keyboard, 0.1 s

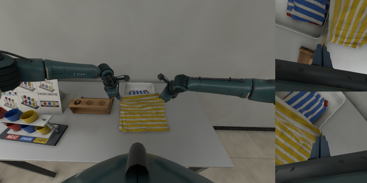R 148 451 447, -17 85 50, 57 -33 76, 2. L -116 456 438, 14 97 18, 6 18 -98, 2. Base. Head 0 43. Camera 583, 0 68 73, 100 0 0

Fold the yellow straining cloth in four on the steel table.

R> f1 w2 x2 L> f1 w2 x2
